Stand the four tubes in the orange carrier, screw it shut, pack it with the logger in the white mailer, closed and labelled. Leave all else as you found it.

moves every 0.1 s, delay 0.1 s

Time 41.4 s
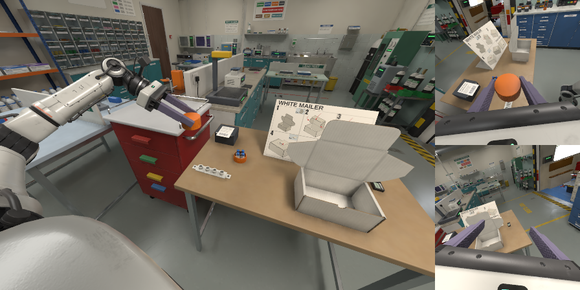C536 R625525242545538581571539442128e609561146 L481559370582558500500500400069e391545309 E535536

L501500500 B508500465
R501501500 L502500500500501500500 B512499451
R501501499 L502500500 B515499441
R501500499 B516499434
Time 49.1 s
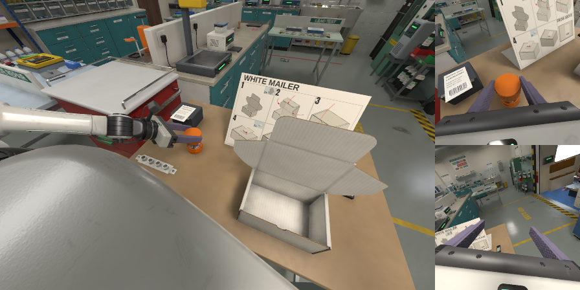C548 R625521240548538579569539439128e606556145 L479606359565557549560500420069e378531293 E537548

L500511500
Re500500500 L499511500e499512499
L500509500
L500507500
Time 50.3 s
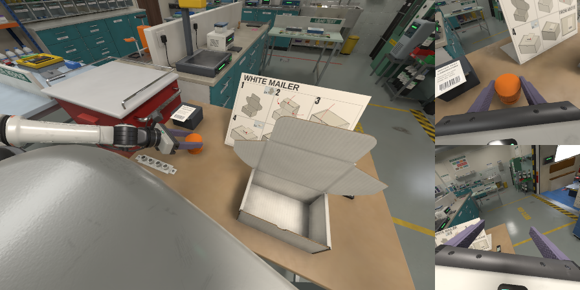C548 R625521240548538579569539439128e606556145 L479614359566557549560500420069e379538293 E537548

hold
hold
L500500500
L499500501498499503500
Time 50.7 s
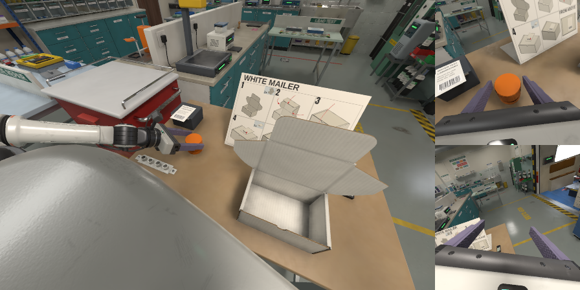C548 R625521240548538579569539439128e606556145 L479614359565557549560500420086e379538293 E537548

Re500500500 L498501501494499508500e506486513
L500502500491500511500
L500502499490500513500
L499503499487500518500
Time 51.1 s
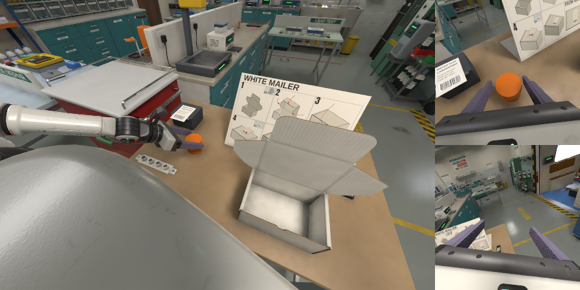C548 R625521240549538579569539439128e606556145 L479614359559567545561500421086e381533297 E537548

L499503498483500522500
L499503497479500525500
L497501497478500528500
L496499496479500527500
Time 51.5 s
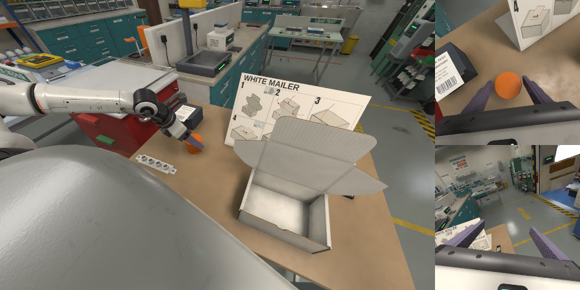C548 R625521240549538579569539439128e606556145 L478615359534590526561500420086e389535311 E537548

L497498497482500524500
L497498498488500517500
hold
hold
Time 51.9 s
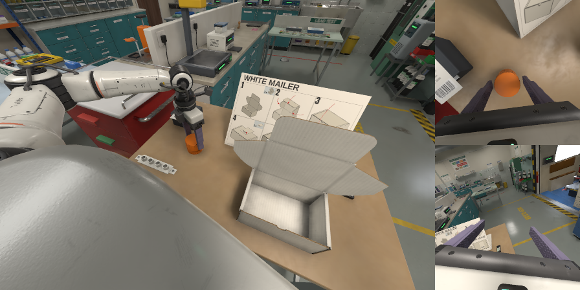C548 R625521240549538579569539439128e606556145 L477615357501600501560500420086e408541327 E537548

L499500500
L500500500500499500460
L500500500500499500460
L500500500500500500460
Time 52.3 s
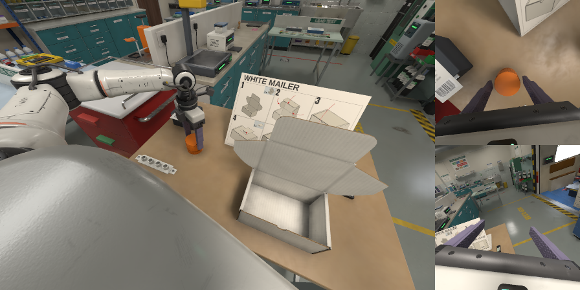C548 R625521240548538579569539439128e606556145 L477614357500600500560500420086e408541327 E537548

hold
L500500501500500500460
L500500501500500500490
L500500500500500500490
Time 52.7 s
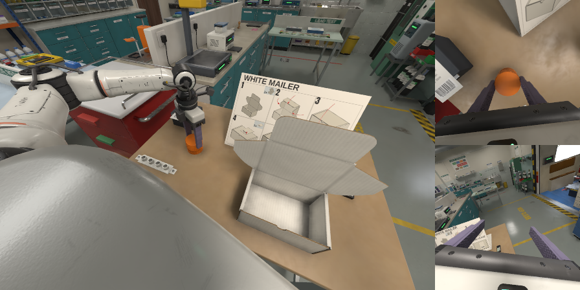C548 R625521240548538579569539439128e606556145 L477614357500600500560500420069e408541327 E537548

L500501500500502500490
L500503500500505500500
L500503500500515500500
L500503500500528500500
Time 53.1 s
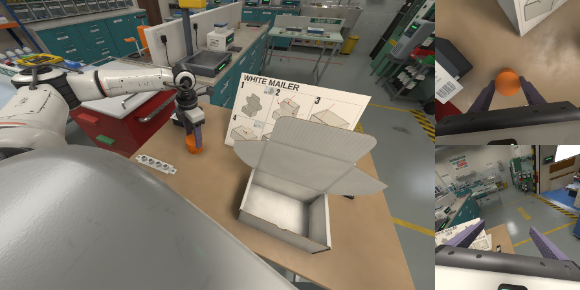C548 R625521240548538579569539439128e606556145 L477614358500600500558500418069e408541327 E537548

L500503500500538500500
L499503500500544500500
L499503500500548500500
L499503500500549500500
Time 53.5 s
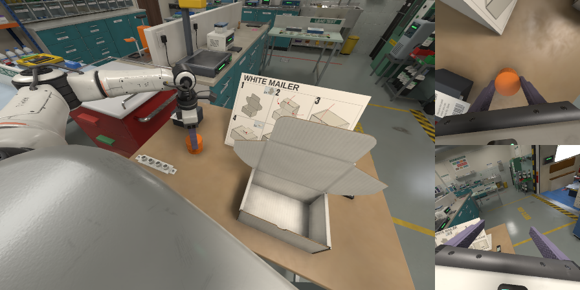C548 R625521240548538579569539439128e606556145 L477615357500600500510500400069e408541327 E537548

L499503500500548500500
L500503501500548500500e499497500
L500503501500548500500
L500503501500548500500
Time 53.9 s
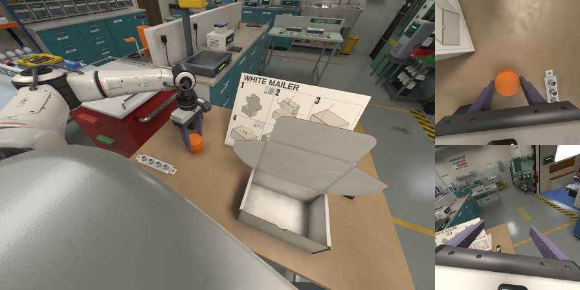C548 R625521240548538579569539439128e606556145 L477615357500600500442500419069e409541327 E537548

L499503500500549500500
L500503500500549500500
L500503500500548500500
L500503500500548500500
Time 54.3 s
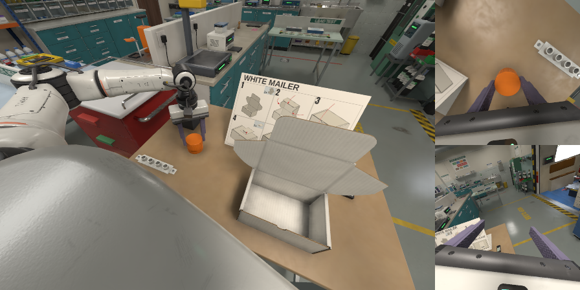C548 R625520240548538579569539439128e606556145 L477615357500600500403500477069e409541327 E537548

L500503500500548500500
L500503500500548500500
L500503500500545500500e499496500
L500503500500540500500
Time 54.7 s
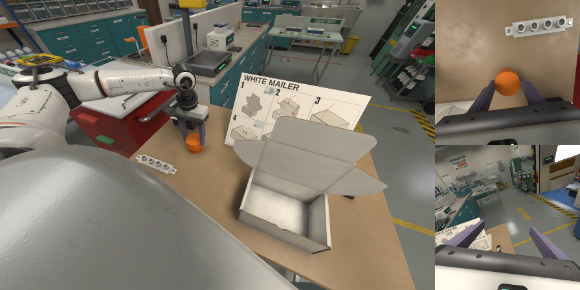C548 R625520240548538579569539439128e606556145 L477615358500600500411500546069e409541327 E537548

L500503500500527500500
L500503500500512500500
hold
hold
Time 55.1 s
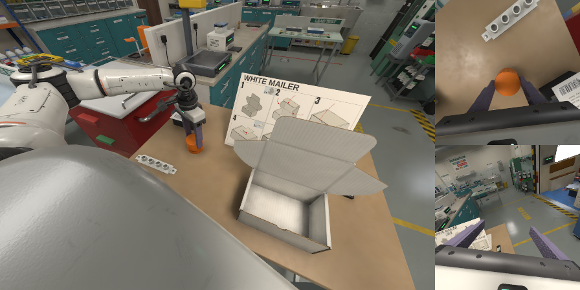C548 R625521240548538579569539439128e606556145 L477615358500600500436500577069e409540327 E537548

R488513507500491500460 L500491499500491500500
R475527514499481500500 L500477499500480500500
R466535517498474500500 L502464498500466500500
R461538518497470499500 L502459493500454500500
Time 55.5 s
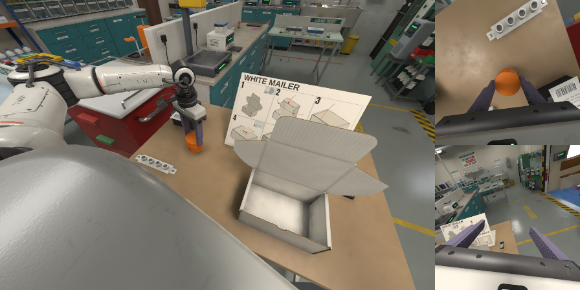C548 R620526243537538585577538449128e604564146 L477610357500600500426500568069e408539327 E537548

R458539519496470497500 L505460483500449500500
R456539518496472496500 L509464473500448500500
R456536516497473496500 L512473463500449500500
R458534514498474497500 L513481456499451500500
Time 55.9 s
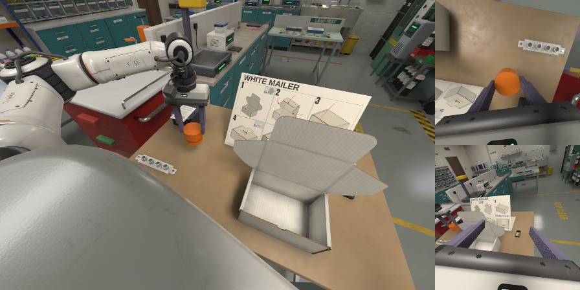C548 R602543251500542591593533484116e597578150 L479593350500600501400500501069e408536327 E537548

R459532513499475497500 L514486454499453499500e506494503
R459531512499475497500 L515489454499454499500e509492505
R460530511500477497500 L517490454499454500500
R461529511502478497500 L520491455499454500500
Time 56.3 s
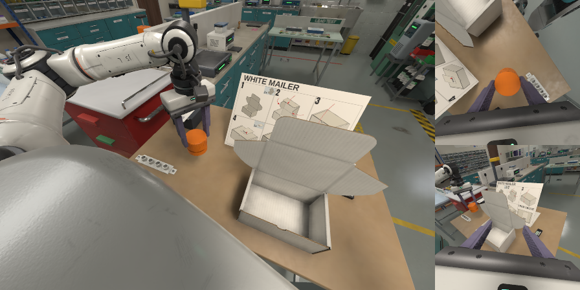C548 R584557257468545584594529520088e594584153 L485587331500600501424501436069e411534329 E537548

R460528511504479497500 L523492456499454499500e528483512
R460528511505480497500 L527493457499453499500e533466510
R460529511506482496500 L530493458499452499500e540453506
R461530513507484495500 L535494460499451500500e547450503
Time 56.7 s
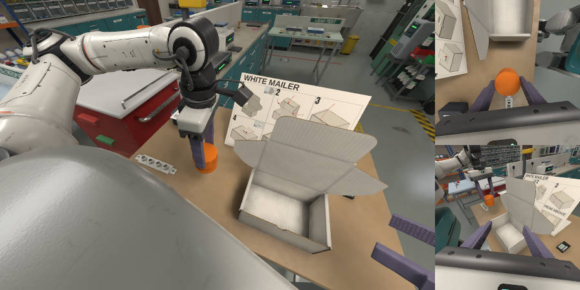C548 R566570262445543572583523551088e592589157 L494583312500600501482501402069e424525334 E537548

R460531514508485494500 L538496463499449499500e554459499
R461532515508487493500 L543498465500448499500e559469497
R462531516508489493500 L546499467499448499500e561475492
R466524517506493494500 L544500470499447499500
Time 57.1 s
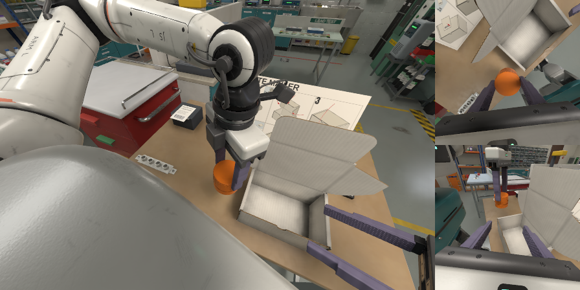C548 R548583269432540562570509571088e586596164 L510581295499600501554501416069e447507334 E537548

R472517518504496496500 L538500475500447499500
R477510517502499497500 L524500485500447499500
R482506516 L509500495500448499500
R483503515 L501499500500453499500
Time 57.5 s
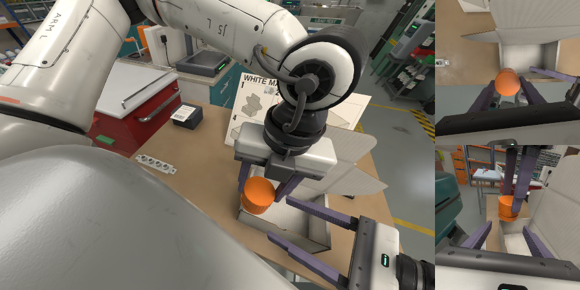C548 R535591276430540559564500577088e581601171 L525581285499600501598501479069e466499328 E537548

R483503515 L500500500500461499500e497487493
R484503515 L501500500500476500500
R484504514
R489503510
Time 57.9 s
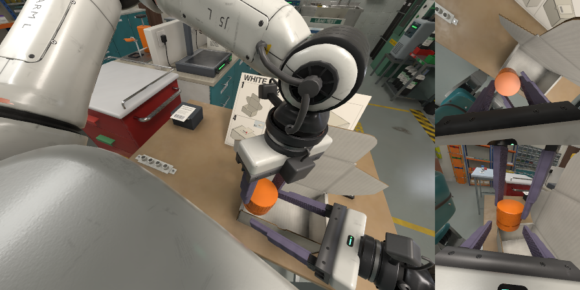C548 R528593283431541559565500576088e579604179 L525581285500600500594500535069e466494325 E537548

R495501504
hold
R500500500
hold
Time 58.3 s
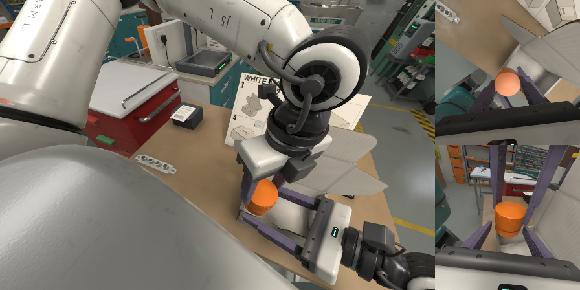C548 R524593285431541559565500576088e577605182 L525581285500600500593500536069e466494325 E537548

hold
R500500500500500500460
R500500500500500500460
R500500500500500500460
hold
R500500500500500500460
R500500500500500500490
R500500500500500500490 L500500500500507500500
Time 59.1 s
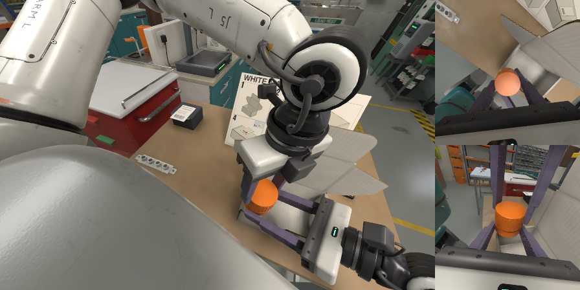C548 R524593285431541559565500576069e577605182 L526581285500600500593500536069e466494325 E537548

R500500500500500500490 L500500500500523500500
L500500500500538500500
L500500500500547500500
L500500500500551500500
